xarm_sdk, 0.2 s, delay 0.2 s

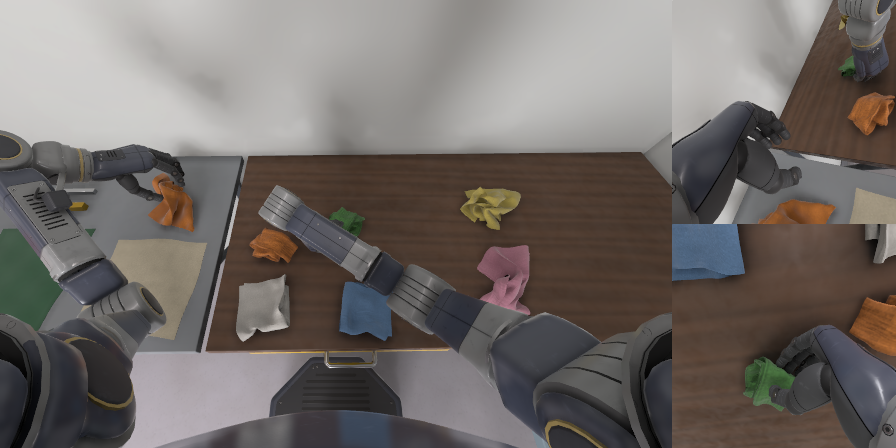R 483 0 843, 58 -66 -48, -32 36 -88, 25, tips 15 27 124, 21 66 125, 4 67 126, -13 67 121, -27 69 109. L 495 372 1002, 15 -19 -97, -61 75 -25, 40, tips 15 -19 125, 21 -74 126, 4 -75 125, -12 -75 122, -28 -77 109. Base. Head 0 57. Camera 103 2 1471, 54 0 -84, 0 -100 0
right.set_servo_cartesian([483.2, -0.4, 843.4, -118.7, -0.1, -138.9])
right.set_gripper_position(217)
right.move_thumb(15.3, 26.9, 124.1)
right.move_index(20.8, 66.4, 125.1)
right.move_middle(4.1, 66.6, 125.6)
right.move_ring(-12.6, 66.8, 121.5)
right.move_little(-27.1, 69.1, 109.4)
left.set_servo_cartesian([495.3, 372.0, 1001.6, -165.8, -0.3, -141.2])
left.set_gripper_position(352)
left.move_thumb(15.2, -19.5, 124.8)
left.move_index(20.6, -73.8, 125.8)
left.move_middle(3.8, -74.6, 125.4)
left.move_ring(-12.2, -75.3, 121.9)
left.move_little(-27.9, -77.1, 109.3)
base.move(0.0, 0.0, 0.0)
head.move(-0.1, 57.4)

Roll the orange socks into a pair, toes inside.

right.set_servo_cartesian([476.1, 7.3, 845.9, -121.8, -0.2, -138.9])
right.move_thumb(15.2, 26.4, 124.3)
right.move_index(20.8, 66.3, 125.1)
right.move_middle(4.0, 66.3, 125.5)
right.move_ring(-12.3, 66.1, 121.3)
right.move_little(-27.1, 69.3, 109.4)
left.set_servo_cartesian([495.3, 372.1, 1001.6, -165.8, -0.3, -141.2])
left.set_gripper_position(348)
left.move_thumb(15.3, -19.5, 124.8)
left.move_index(20.6, -74.0, 125.9)
left.move_middle(3.8, -74.5, 125.1)
left.move_ring(-12.2, -76.1, 121.8)
left.move_little(-27.8, -77.6, 109.3)
